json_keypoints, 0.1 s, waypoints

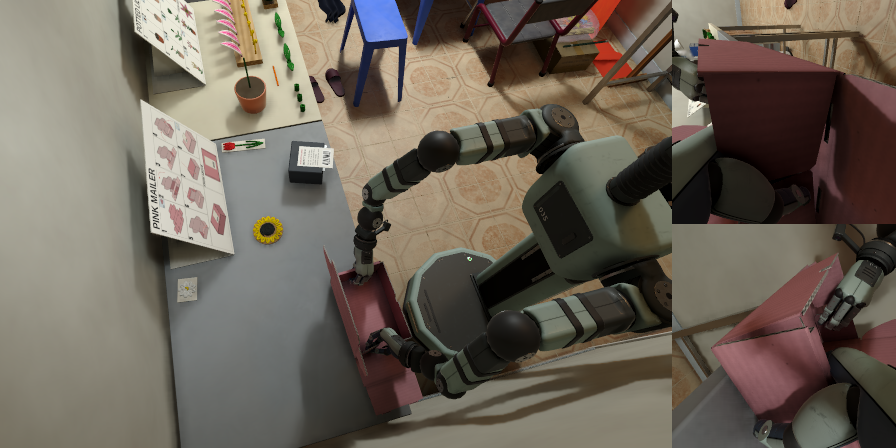R 553 -84 23, 35 0 -94, 1 100 1, 19, tips 13 24 104, 17 55 105, 3 55 106, -11 56 102. L 564 132 25, 67 5 -74, -2 100 4, 0, tips 14 -31 104, 18 -42 105, 3 -41 104, -10 -38 102. Base. Camera 742 226 1161, -14 -39 -91, -97 24 4
{"right": {"points": [511.0, -84.7, 135.1, 552.6, -103.7, 22.5, 553.0, -65.0, 22.8], "thumb": [12.5, 23.9, 104.4], "index": [17.2, 55.5, 104.9], "middle": [3.4, 55.1, 105.5], "ring": [-10.9, 55.7, 102.3]}, "left": {"points": [484.3, 126.2, 114.4, 564.2, 141.6, 25.7, 564.7, 121.7, 24.9], "thumb": [13.8, -31.5, 104.3], "index": [17.6, -42.1, 105.5], "middle": [3.1, -41.1, 103.6], "ring": [-9.6, -38.1, 102.0]}, "base": [0.0, 0.0, 0.000]}

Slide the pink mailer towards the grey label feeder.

{"right": {"points": [510.8, -84.8, 134.9, 552.7, -103.2, 22.4, 553.1, -65.6, 22.7], "thumb": [13.3, 24.2, 103.9], "index": [17.3, 55.4, 104.9], "middle": [3.3, 53.1, 105.5], "ring": [-10.9, 53.7, 102.3]}, "left": {"points": [484.0, 126.5, 112.6, 564.8, 142.3, 24.7, 565.4, 122.4, 24.0], "thumb": [13.6, -53.5, 94.3], "index": [16.1, -28.0, 99.5], "middle": [3.6, -37.8, 102.3], "ring": [-9.1, -31.9, 98.7]}, "base": [0.3, 0.0, 0.000]}
